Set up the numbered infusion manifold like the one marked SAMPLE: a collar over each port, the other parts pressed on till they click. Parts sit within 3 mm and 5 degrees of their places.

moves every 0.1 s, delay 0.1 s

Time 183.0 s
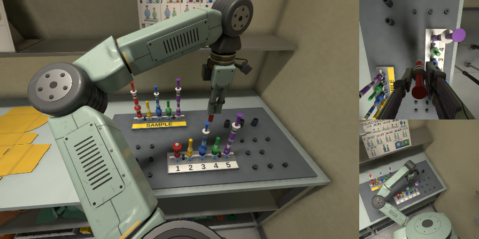C543 R519575348501600501507501400024e442542309

R452488474
R453491475
R458498478e472508468
R468504483e479500467
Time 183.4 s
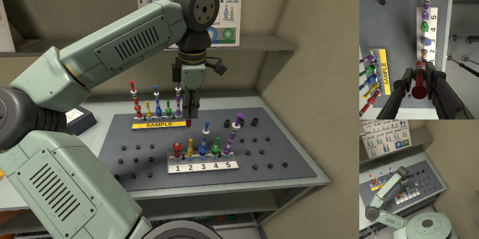C543 R500572338501600501507501400024e428546295

R481508490e487498476
R491509495
R497508498
R499505500
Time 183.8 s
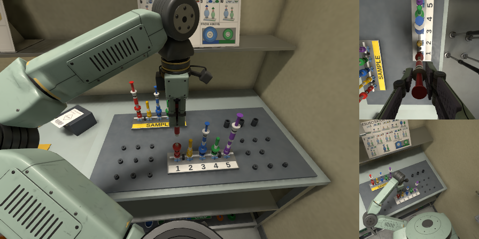C543 R494575335500600500507500400024e423546288

hold
hold
hold
R500510500
R500520500
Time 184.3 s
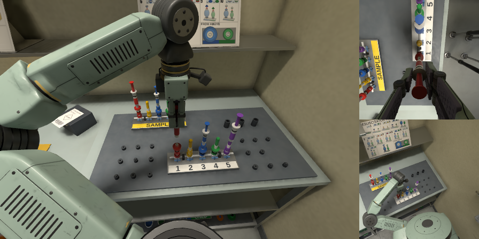C543 R494576335500600500507500400024e423547288

R500521500
R500515500
R500509500
R500506500
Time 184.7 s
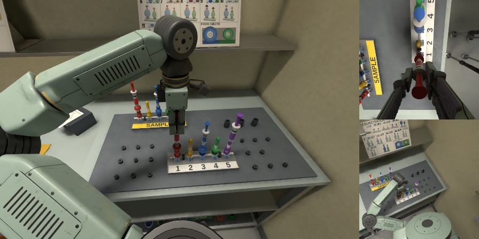C543 R494584335500600500507500400024e421550288

R500506500
R500506500
R500504500
hold
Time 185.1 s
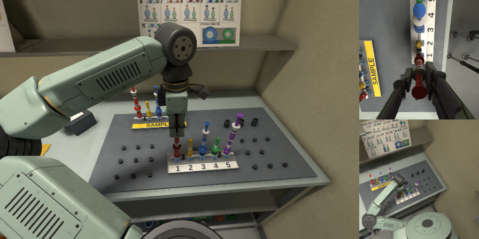C543 R494586335500600500507500400024e421551289

hold
R500508500
R500514500
R500515500
R500514501
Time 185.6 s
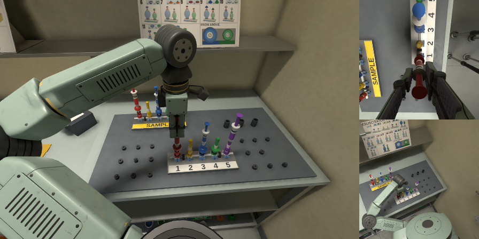C543 R494587335500600501507501400024e421552289

R500506501
R500500501
R500498500
hold
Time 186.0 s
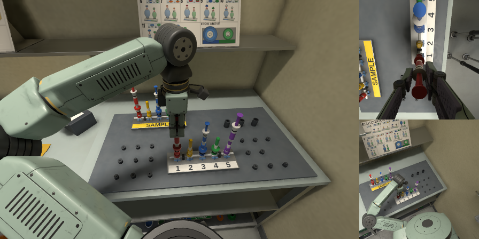C543 R494586335500600500507500400024e421551289

hold
hold
R500500500
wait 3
R500500500500500500511
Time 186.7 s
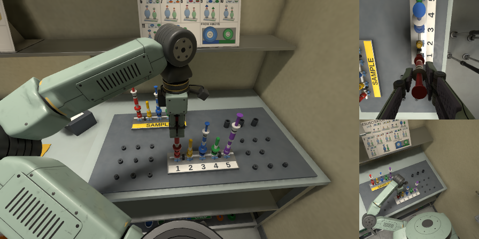C543 R494587335500600500507500400024e421552288

hold
hold
hold
R500496500
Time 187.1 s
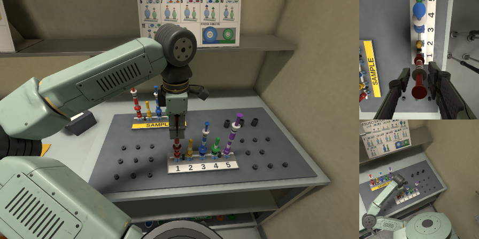C543 R494587335500600500507500400035e421552289

R500486500
R500474500
R500462500
R500457500500500500535
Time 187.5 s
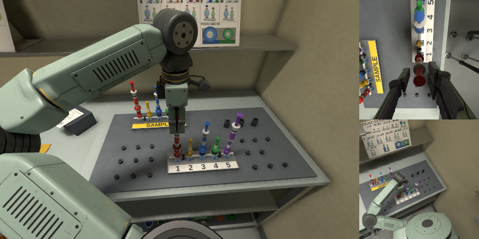C543 R494576335500600500507500400035e423547288

R500459501
R500467506
R499476516
R498486525
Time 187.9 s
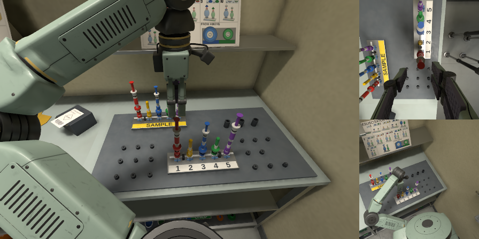C543 R494561338500600500507500400056e428540290

R498494529
R498499526
R499501519
R499501511
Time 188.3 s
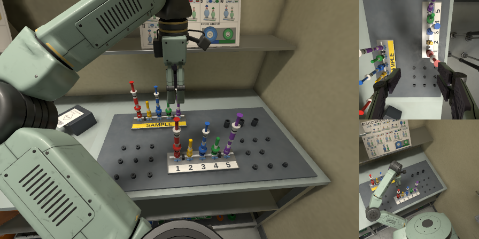C543 R493559349500600500507500400070e432539296

R499500504
R500500501
hold
hold
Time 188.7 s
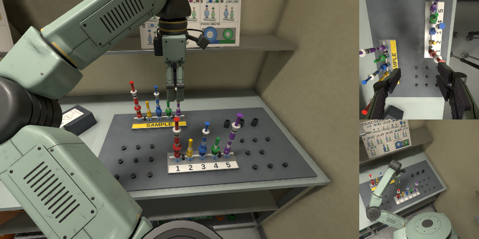C543 R493560350500600500507500400070e432539297

hold
hold
hold
hold
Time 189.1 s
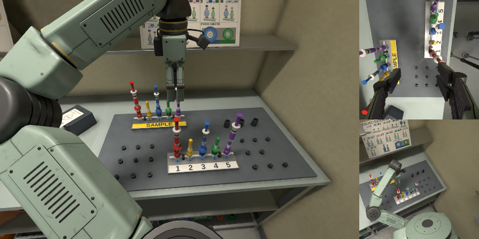C543 R493560350500600501507500400070e432539296

hold
hold
hold
hold
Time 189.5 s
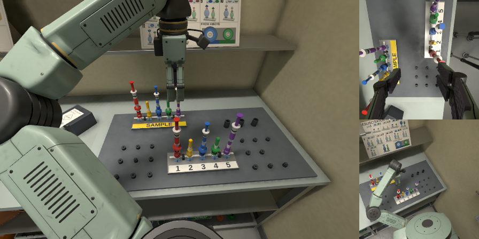C543 R493560350500600501507501400070e432539296

done
